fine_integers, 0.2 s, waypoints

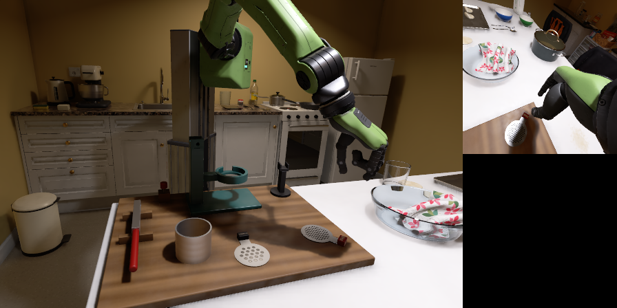R 542 -476 197, -5 21 -98, 99 -14 -8, 17, tips 15 24 124, 15 70 126, 7 44 74, -10 41 66. Base. Camera 492 -1059 383, -35 89 -29, 93 38 4
54246,-47606,19663,-22332,-19185,-1464,1746,1501,2417,12439,1539,6974,12558,666,4353,7436,-982,4069,6589,0,0,0

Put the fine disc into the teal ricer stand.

54295,-47642,17148,-22250,-19221,-1581,1730,1504,2396,12425,1533,6987,12556,663,4364,7389,-981,4070,6541,10,0,1
